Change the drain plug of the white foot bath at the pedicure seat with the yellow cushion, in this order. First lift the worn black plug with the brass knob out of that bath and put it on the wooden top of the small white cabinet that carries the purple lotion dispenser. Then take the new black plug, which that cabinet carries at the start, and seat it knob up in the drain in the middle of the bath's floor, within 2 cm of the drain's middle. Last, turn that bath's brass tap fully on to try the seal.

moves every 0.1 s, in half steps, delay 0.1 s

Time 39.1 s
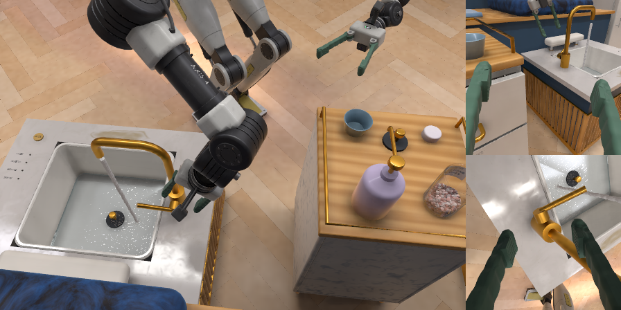C557 R466708353461591517414458528070e457593381 L572691453432507427428514568124e636642576

hold
hold
hold
hold
hold
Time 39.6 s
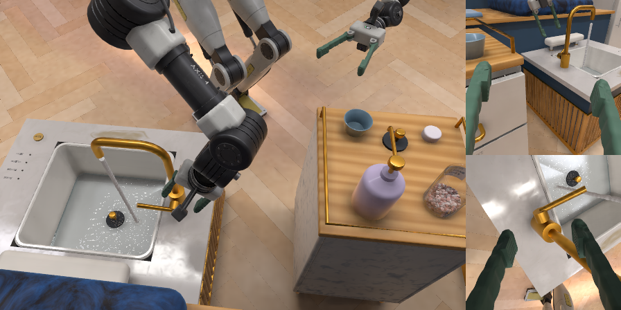C557 R466708353461591517414458528070e457593381 L572691453432507427428514568124e636642576

hold
hold
hold
hold
hold
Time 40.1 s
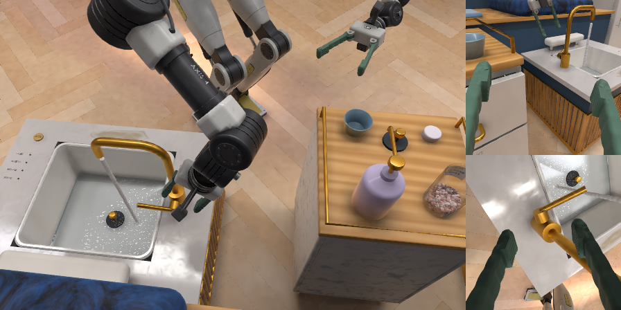C557 R466708353461591517414458528070e457593381 L572691453432507427428514568124e636642576

hold
hold
hold
hold
hold
